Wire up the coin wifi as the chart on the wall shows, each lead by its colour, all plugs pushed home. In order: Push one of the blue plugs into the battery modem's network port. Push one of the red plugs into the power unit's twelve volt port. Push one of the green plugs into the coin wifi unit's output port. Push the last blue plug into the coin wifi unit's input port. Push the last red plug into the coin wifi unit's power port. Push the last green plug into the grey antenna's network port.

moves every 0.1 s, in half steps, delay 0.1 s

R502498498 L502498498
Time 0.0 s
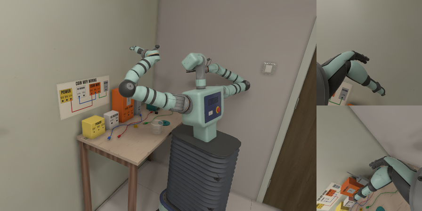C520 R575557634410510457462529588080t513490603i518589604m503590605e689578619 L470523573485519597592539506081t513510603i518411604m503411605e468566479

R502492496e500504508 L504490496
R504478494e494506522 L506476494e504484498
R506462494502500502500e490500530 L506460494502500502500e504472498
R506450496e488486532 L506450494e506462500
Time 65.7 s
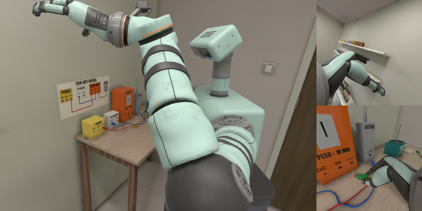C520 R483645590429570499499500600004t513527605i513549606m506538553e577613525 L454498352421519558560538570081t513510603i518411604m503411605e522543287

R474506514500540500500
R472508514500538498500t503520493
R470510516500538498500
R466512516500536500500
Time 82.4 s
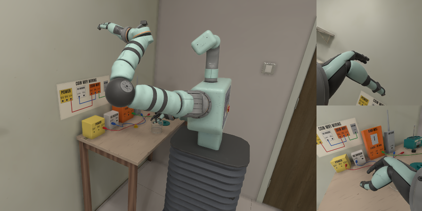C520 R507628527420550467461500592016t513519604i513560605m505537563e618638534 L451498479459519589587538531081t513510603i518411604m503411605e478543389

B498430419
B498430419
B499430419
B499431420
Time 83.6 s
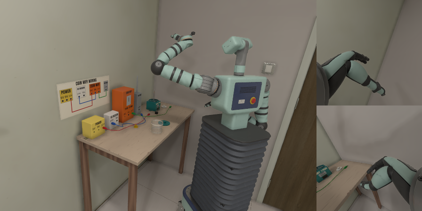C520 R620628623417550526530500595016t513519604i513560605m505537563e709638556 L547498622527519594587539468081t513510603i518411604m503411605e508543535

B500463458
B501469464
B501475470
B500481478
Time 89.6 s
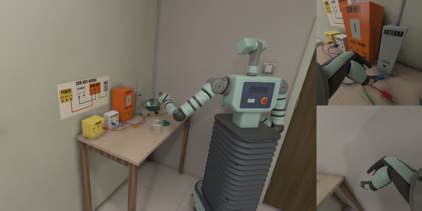C520 R659628633424550541547500588016t513519604i513560605m505537563e733639551 L486642614467570563589500546016t512481604i513441605m505463563e548617527

L486522490
Le496494498
hold
hold
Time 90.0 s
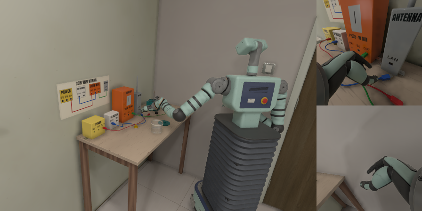C520 R659628633424550541547500588016t513519604i513560605m505537563e734638551 L482649611467571563589500546016t512481604i513441605m505463563e547616527

hold
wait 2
L504492500
hold
hold
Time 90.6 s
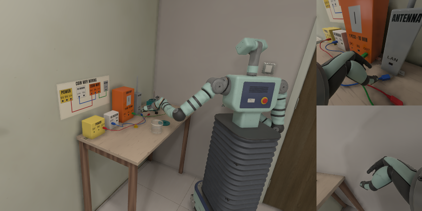C520 R659628633424550541547500588016t513519604i513560605m505537563e734638551 L483648611467571563589500547016t512481604i513441605m505463563e547616527

L496502508500504500500
L490510518500508500500
L484522530500516502500
L480532538500524502500
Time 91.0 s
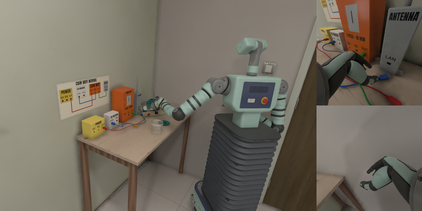C520 R659628633424550541547500588016t513519604i513560605m505537563e734638551 L481649614469571563590500544016t512481604i513441605m505463563e546616528

L484536530500518500500
L490534520500510500500
L496526512
L500516506
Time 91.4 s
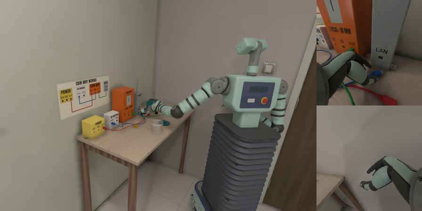C520 R659628633424550541547500588016t513519604i513560605m505537563e734638551 L478658621477571567595500532016t512481604i513441605m505463563e544614534

L502506502
hold
hold
hold
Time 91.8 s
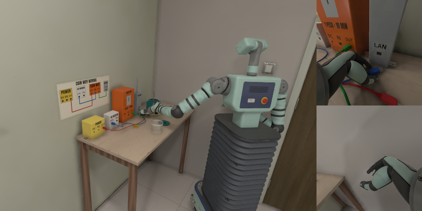C520 R659628633424550541547500588016t513519604i513560605m505537563e734638551 L478661622477571567595500532016t513481604i513441605m505463563e545615536

Lt500495500i500504500
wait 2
Lt499496500i500504500
Li500504500
Lt499497500i500504500
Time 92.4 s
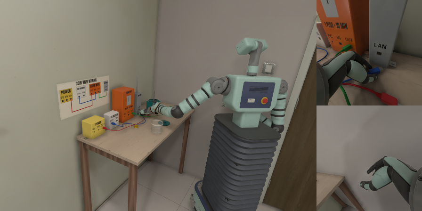C520 R659628633424550541547500588016t513519604i513560605m505537563e734638551 L478661622477571567595500532009t513476604i513445605m505463563e545615536

Lt499496500i500504500
Lt500496500i501504500
Lt500499500i500501500
Lt500494498i501506498m500500499
Lt501488496i502512496m500500497
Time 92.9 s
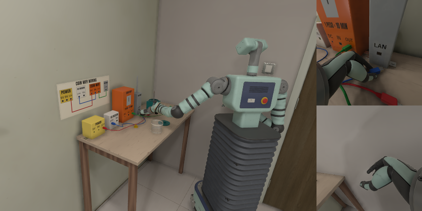C520 R659628633424550541547500588016t513519604i513560605m505537563e734638551 L478661622477571567595500532005t513474605i513448606m505463563e545615536

Lt500492497i501508497
Lt500494498i501506498m500500497
Lm500500497
Li501505498
Lm500500497
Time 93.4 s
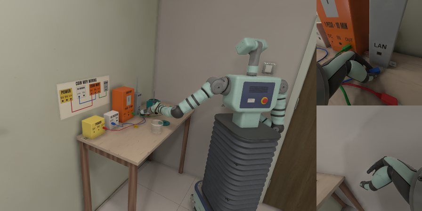C520 R659628633424550541547500588016t513519604i513560605m505537563e734638551 L478661622477571567595500532004t513473604i513450605m505463559e545615536

hold
L502488498
L502472496m500500498e490488490
L502452488502492500500e490488484
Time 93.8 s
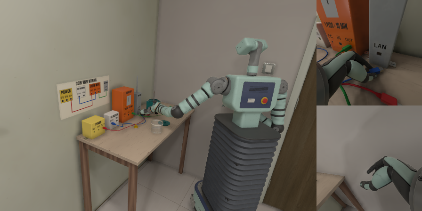C520 R659628633424550541547500588016t513519604i513560605m505537563e734638551 L478660622477571567595500532004t513473604i513449605m505463556e545615536

L504432480502480500500e498496484
L502428466500472500500i501507498m500499498e504504486
L502438452500468500500t501492498i501508498e510510486
L502454444500466500500t501490497i501510497
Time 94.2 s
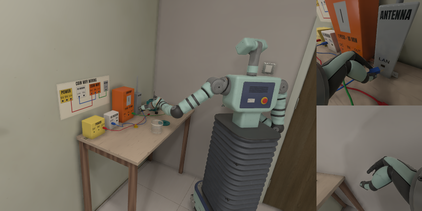C520 R659628633424550541547500588016t513519604i513560605m505537563e734638551 L477648617469571564590500544004t513473604i513449605m505463554e544614532

L498472438500464500500t501489496i501511496e530532498
L494488436500464500500t501487496i502513496e544546510
L492500434500464500500t501486495i502514495e548548518
L488510436500462502500e542538522
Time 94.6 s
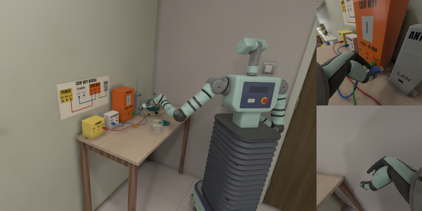C520 R659628633424550541547500588016t513519604i513560605m505537563e734638551 L476641603454571554576499565004t513472604i513450605m505462553e550620531

L480520436498462502500t502485495i503515494e536528526
L470526444498466500500e518514528
L458528460500470500500e504504540
L456522478500478500500e496498544
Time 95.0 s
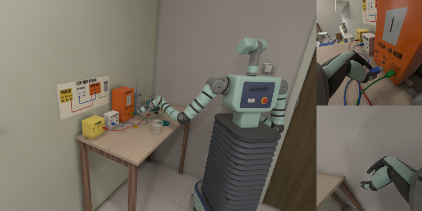C520 R659628633424550541547500588016t513519604i513560605m505537563e733638551 L471646590441571540556500583004t514472604i514450605m505462553e557626536

L468514496
L482504504
L494498502500498502500t501488496i501512495
Lt500492498i500507498
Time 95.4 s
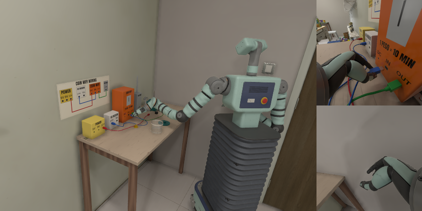C520 R659628633424550541547500588016t513519604i513560605m505537563e733639551 L463650587438571534547500588004t514472604i514450605m505462553e555625543

Lt500494498i500506498
hold
hold
L498498502
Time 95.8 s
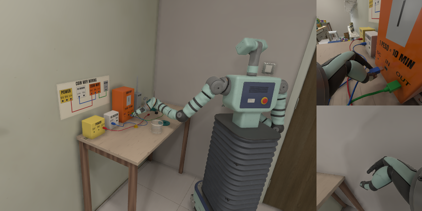C520 R659628633424550541547500588016t513519604i513560605m505537563e733639551 L463650587437570533547500588005t514473604i513450605m505462553e555625543

L494500504
L494500504
L496498504
L496496502
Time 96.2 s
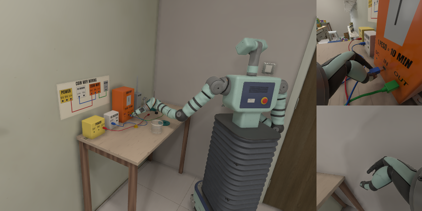C520 R659628633424550541547500588016t513519604i513560605m505537563e733639551 L461650588437570533547500588005t513473604i513450605m505462553e554624544

L496496502
L496496502
L496494500
L498494500
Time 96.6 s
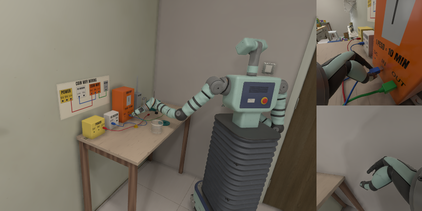C520 R659628633424550541547500588016t513519604i513560605m505537563e733639551 L460651589437570533547500588005t513473604i513450605m505462553e553623546

Lt501492498i501508498
Lt502490497i502509497
Lt502488497i502511496
Lt502484495i502515494
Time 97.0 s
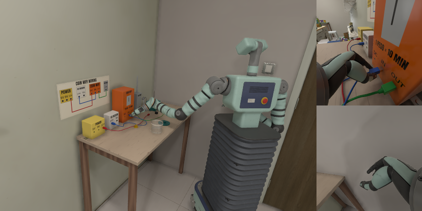C520 R659628633424550541547500588016t513519604i513560605m505537563e733639551 L460650589437570533547500588004t513473604i513450605m505462553e553623546

L498496504t503476490i504523489
L494494506t504473488i505526487
L492494508
L492496510
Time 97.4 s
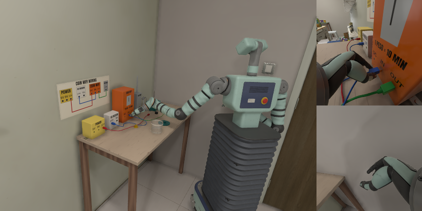C520 R659628633424550541547500588016t513519604i513560605m505537563e733639551 L459650589437571533546500589003t512471604i513450605m505462553e553622546

L490496512t505474488i505526486
L490496514i505527486
L488498514
L486498514
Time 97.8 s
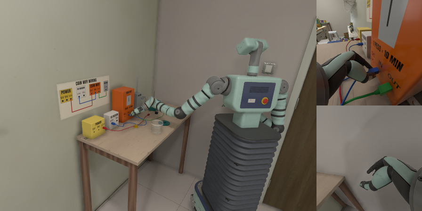C520 R659628633424550541547500588016t513519604i513560605m505537563e733639551 L458650590437571533546500589002t511470603i513449605m505462553e552621548

L486500514
hold
hold
L492500508t504481492i504521491
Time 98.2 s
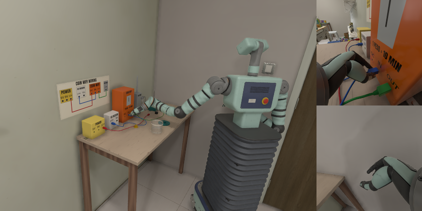C520 R660628632424550541547499588016t513519604i513560605m505537563e733639551 L458650591437571532546500589002t510470603i513449605m505462553e551621549

L498500504t501493498i501508498
L500500500t500501500i500499500
L504500498i500499500
Lt500502500i500499500
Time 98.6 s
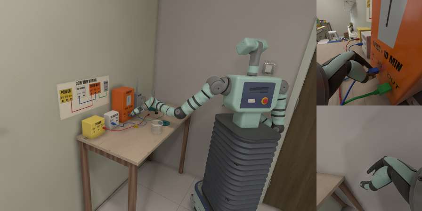C520 R659628633424550541547500588016t513519604i513560605m505537563e733639551 L458650591437570533546500589004t510471603i513447606m506462553e552621548

L504498498t500502500i500499500
L508496494t500503500i500498500
L512496492
L514494490
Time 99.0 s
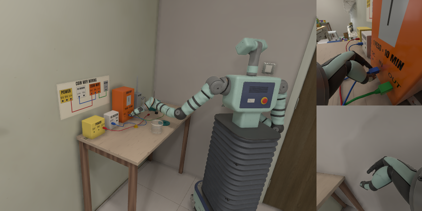C520 R659628633424550541547500588016t513519604i513560605m505537563e733639551 L459650590437570533547500588007t511473604i513446606m505462553e553622547

L514494486t501502501m500500503
L510496490t501502501m500501505
Lt502502501m500501506
Lm500500503
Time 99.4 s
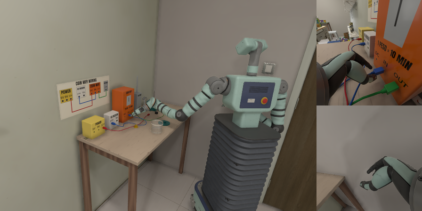C520 R659628633424550541547500588016t513519604i513560605m505537563e733639551 L461650588437570533547500588010t511476604i513444606m506463555e555624545

Lt501501500m500501503
Lt501497500i500504500m500500504
Lt500495500i500506500
hold
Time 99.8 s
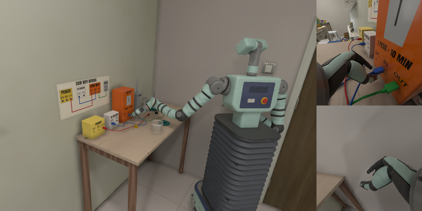C520 R659628633424550541547500588016t513519604i513560605m505537563e733639551 L461650588437570533547500588009t512476604i513446606m506464561e555624545

Lt500495500i501506500
Lt500495500i501506500
Lt501500500i501506500
Lt501496498i501505498
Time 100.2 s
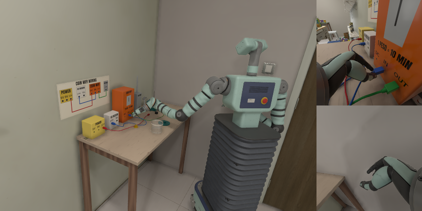C520 R659628633424550541547500588016t513519604i513560605m505537563e733639551 L461650588437570533547500588002t512472605i513452606m506463562e555624545

Lt501492498i501508497m500500499
Lt501490498i501508497m500500498
L498496504t501490498i502509497m500500497
L494496506t501490497i502510497
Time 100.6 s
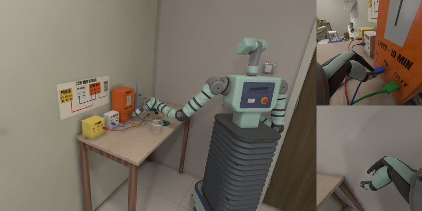C520 R659628633424550541547500588016t513519604i513560605m505537563e733639551 L461650588437570533547500588000t513470605i514454605m506463561e555624545

L492496508t502490497i502511496m500500497
L488498510t502489496i502513495
L484498514t502488496i502514494m500500497
L482500516t503487495i503515494
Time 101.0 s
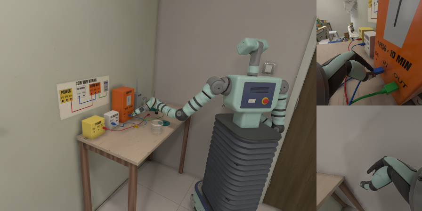C520 R659628632424550541547500588016t513519604i513560605m505537563e733639551 L461650588437571533546500589000t511468604i513454606m506463558e554623546

L480500518t503486495i503516494
L478502520t503485495i503517493
Lt502484494i501518492
Lt502483493i501518491
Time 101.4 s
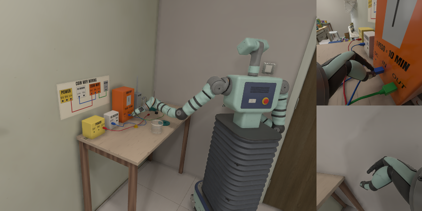C520 R660628632424550541547499588016t513519604i513560605m505537563e733639551 L460650589437571532546500589000t512468604i515454606m506463556e553623547

Lt502487495i501515494
Lt501492497i500510496
Lt502494498i501508497m500500501
hold
L480502516m500500502
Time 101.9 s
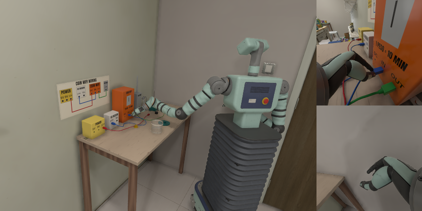C520 R660628632424550541547500588016t513519604i513560605m505537563e733639551 L460649589437571532546500589000t511468604i513453606m506463557e553622548

L478502518
L476502518
L478502518
L486502512e492492494
L496502504
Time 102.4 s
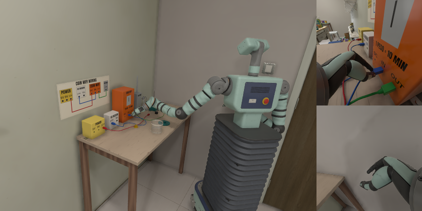C520 R660628632424550541547500588016t513519604i513560605m505537563e733639552 L460649589437571532546500589000t511468604i513453605m506463558e553622548

L504502498m500500501
L508500496
L508498498
L506496498t500494498
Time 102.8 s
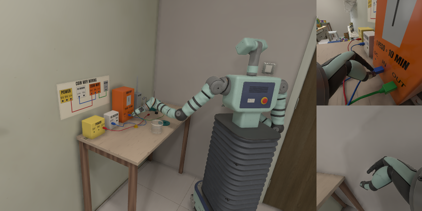C520 R659628633424550541547500588016t513519604i513560605m505537563e733638551 L460650589437570533546500589000t513468604i514454605m506463559e554623545

hold
hold
L502496500i501508498
L500496500t500498499i501503499m500500501
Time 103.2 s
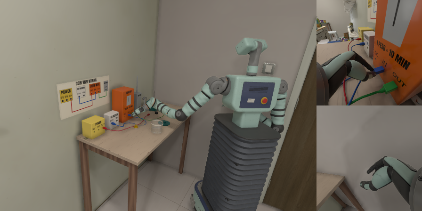C520 R659628633424550541547500588016t513519604i513560605m505537563e733638551 L461650589437570533547500588000t513468604i514454605m506463559e554623545

L502494500t500507500i500494500m500500502
L504494498t500512501i499487500m500500503
L504494498t500512500i499486499
Lt500508500
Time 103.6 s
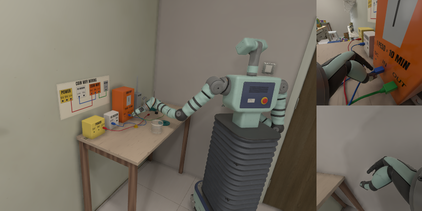C520 R659628633424550541547500588016t513519604i513560605m505537563e734638551 L461650589437570533547500588008t513476605i513447606m506463561e554623545

Li500496500
hold
L504494498
L512486494500502500500
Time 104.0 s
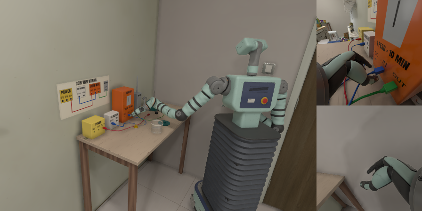C520 R659628633424550541547500588016t513519604i513560605m505537563e734638551 L461650589437570533547500588017t513481604i513440605m506463562e554623545

L520480490500506500500
L528474492498516500500
L532472496498528500500
L530474500498534500500
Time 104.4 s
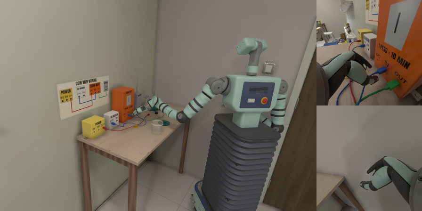C520 R659628633424550541547500588016t513519604i513560605m505537563e734638551 L466645588441571538555500584017t513481604i513440605m506463562e556625540

L528480506498534498500e498494442
L524484510498534498500
L522488514498534500500
L520490516498534500500
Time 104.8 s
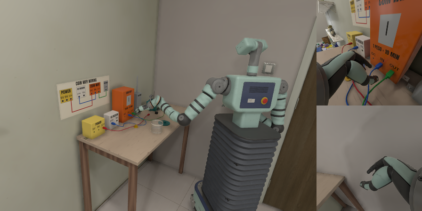C520 R659628633424550541547500588016t513519604i513560605m505537563e733639551 L471642590453572551575501567017t513481604i513440605m506463562e556625528

L518492518498536498500
L516494520498536498500
L514496518498534500500e478468464
L512496518498534500500
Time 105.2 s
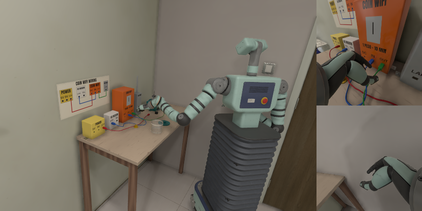C520 R659628633424550541547500588016t513519604i513560605m505537563e733639551 L476641594469574560590502544017t513481604i513440605m506463562e554621519

L512498520498534498500
L512498522498534498500
L510498522498536500500
L510500522498536500500
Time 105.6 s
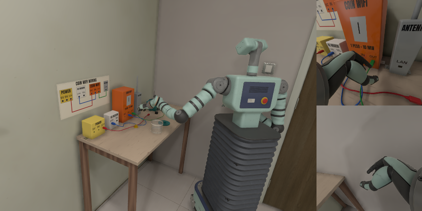C520 R659628633424550541547500588016t513519604i513560605m505537563e734638551 L478642600486575565598502519017t513481604i513440605m506463562e549614514

L510502524498534498500
L510504524498534498500
L512504524498536498500
L512504526498536498500
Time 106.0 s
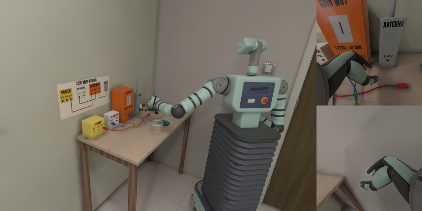C520 R659628633424550541547500588016t513519604i513560605m505537563e734638551 L481644605504576565600502492017t513481604i513440605m506463562e543605512

L512506528498534500500
L514508530498534500500
L516510528496532498500e464440536
L512508522498524500500e476462532
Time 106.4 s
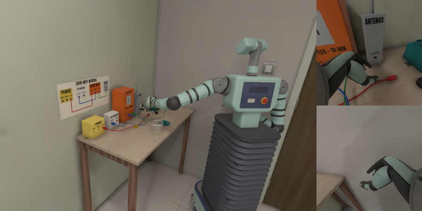C520 R659628633424550541547500588016t513519604i513560605m505537563e734638551 L484646612521577560594500466017t513481604i513440605m506463562e535593516

L510506516500514500500e492490522
L510504508498508500500
hold
L504496500500500500500
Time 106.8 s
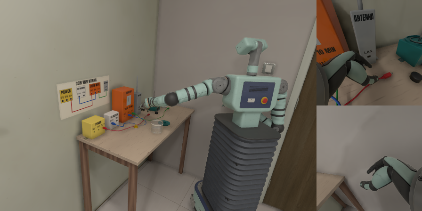C520 R659628633424550541547500588016t513519604i513560605m505537563e734638551 L486648615527578557590500457017t513481604i513440605m506463562e532588521

hold
L504496500
hold
hold
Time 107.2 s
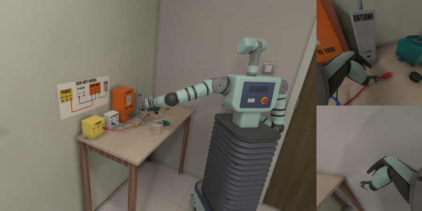C520 R659628633424550541547500588016t513519604i513560605m505537563e734638551 L486648615527578557590500457017t513481604i513440605m506463562e532588521

L508502510
L514512522
L518522534
L520532540500502500500
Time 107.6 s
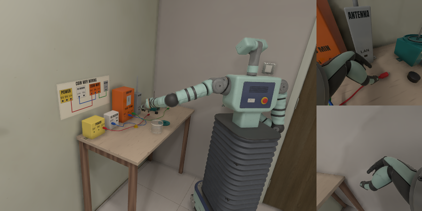C520 R659628633424550541547500588016t513519604i513560605m505537563e734638551 L488651618527578557590500457017t513481604i513440605m506463562e532590523

L520536534
L514534522
L508526512
L506516504
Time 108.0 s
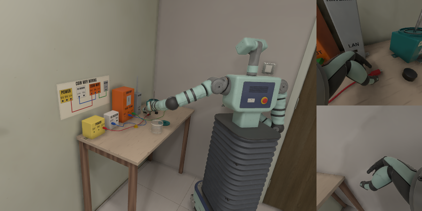C520 R659628633424550541547500588016t513519604i513560605m505537563e734638551 L491659625528578557590500456017t513481604i513440605m506463562e534598530

L504506500
hold
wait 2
Lt500496500i500505500
hold
